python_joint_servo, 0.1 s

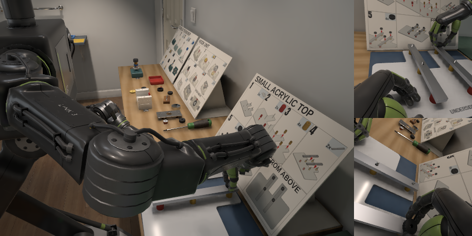R joints 80 57 -96 84 119 -53 -63, 499 -254 58, 1 0 -100, 25 97 0, 20, tips 16 30 124, 24 64 125, 5 65 125, -10 41 58, -22 41 53. L joints -7 15 -50 130 -5 -58 70, 288 -82 28, 1 -71 -70, -100 0 -1, 20, tips 15 -29 124, 24 -64 125, 6 -65 126, -10 -40 66, -21 -39 60. Torso joints 407. Base. Camera 231 -746 544, 21 86 -47, 97 -23 0
right.servo_j([1.391, 0.994, -1.669, 1.472, 2.079, -0.921, -1.094])
right.gripper.move(0.020)
right.move_thumb(0.016, 0.030, 0.124)
right.move_index(0.024, 0.064, 0.125)
right.move_middle(0.005, 0.065, 0.125)
right.move_ring(-0.010, 0.041, 0.058)
right.move_little(-0.022, 0.041, 0.053)
left.servo_j([-0.116, 0.270, -0.872, 2.263, -0.090, -1.016, 1.227])
left.gripper.move(0.020)
left.move_thumb(0.015, -0.029, 0.124)
left.move_index(0.024, -0.064, 0.125)
left.move_middle(0.006, -0.065, 0.126)
left.move_ring(-0.010, -0.040, 0.066)
left.move_little(-0.021, -0.039, 0.060)
torso.move(0.407)
base.move(0.000, 0.000, 0.000)

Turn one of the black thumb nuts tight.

right.servo_j([1.554, 1.053, -1.907, 1.624, 1.971, -0.651, -0.703])
right.gripper.move(0.005)
right.move_thumb(0.016, 0.048, 0.118)
right.move_index(0.022, 0.055, 0.122)
right.move_middle(0.005, 0.054, 0.120)
right.move_ring(-0.010, 0.042, 0.056)
right.move_little(-0.021, 0.041, 0.052)
left.servo_j([-0.115, 0.270, -0.872, 2.253, -0.085, -1.020, 1.227])
left.gripper.move(0.022)
left.move_middle(0.005, -0.069, 0.128)
